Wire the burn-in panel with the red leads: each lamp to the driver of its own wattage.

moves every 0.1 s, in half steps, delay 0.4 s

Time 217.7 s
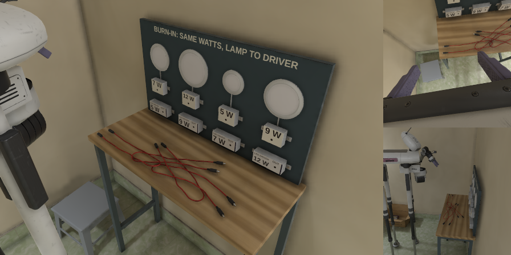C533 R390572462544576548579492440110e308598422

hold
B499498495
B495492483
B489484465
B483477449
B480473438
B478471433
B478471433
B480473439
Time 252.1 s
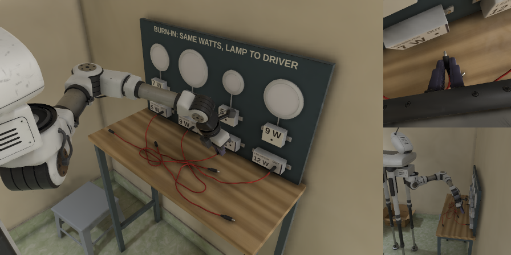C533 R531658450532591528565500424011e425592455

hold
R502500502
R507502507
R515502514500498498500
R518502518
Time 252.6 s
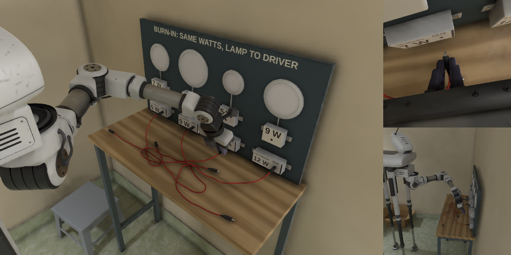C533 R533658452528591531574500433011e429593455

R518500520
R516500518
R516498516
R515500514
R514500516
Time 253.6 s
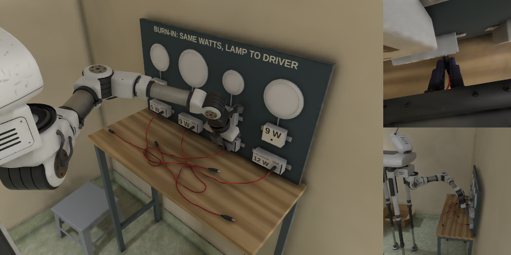C533 R538658458528591531575499433011e433594455

R505500505
R500500500
hold
R500500500
hold
hold
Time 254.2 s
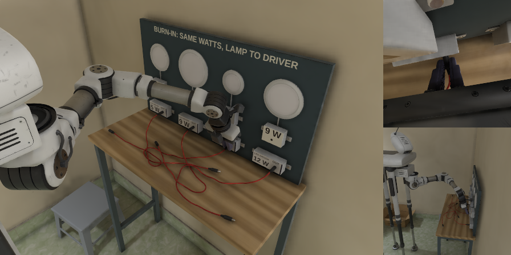C533 R538658458528591530575500434011e434594455

R500500500500500500520
hold
hold
hold
hold
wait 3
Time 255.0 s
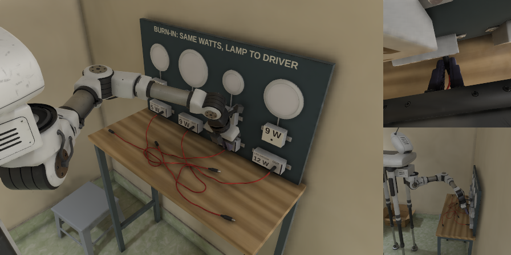C533 R538659458529591531575499433011e433594455

R488490499
R470472497500498500500
R437464503500486500500
R403472517500466500500
R378486528500448500500
R369494533500434500500
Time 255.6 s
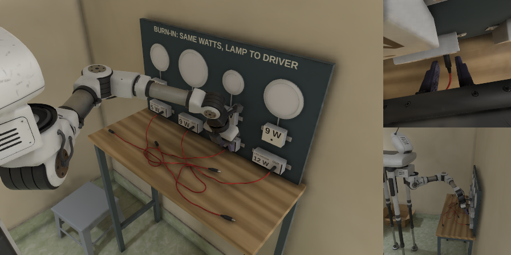C533 R537657458529590531575499434031e432593455

R367498535500426500500
R367500537500424500500
R369502537500424502500
R369504535500424502500
R386510531502434502500
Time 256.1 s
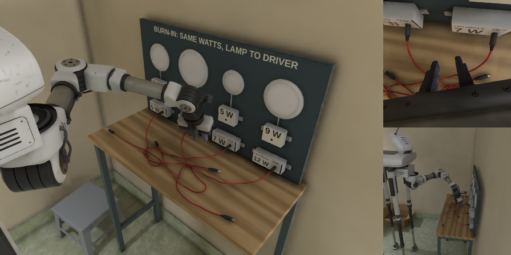C533 R510652462515590540594499467031e414588454

R411520524502450502500
R444522516500468502500
R475514507
R496504504500496500500
R502500500
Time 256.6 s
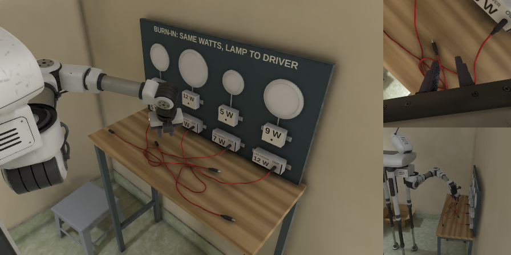C533 R478653470489590542596498528031e396587450

hold
R497514506
R494538517
R491556525
R489560527
R489552523
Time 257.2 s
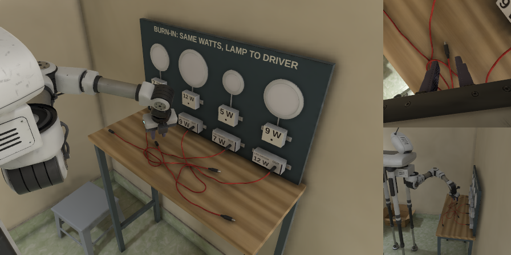C533 R473656472485590540593499538031e393589449

R492538517
R497524510
hold
hold
R500502502500500500470
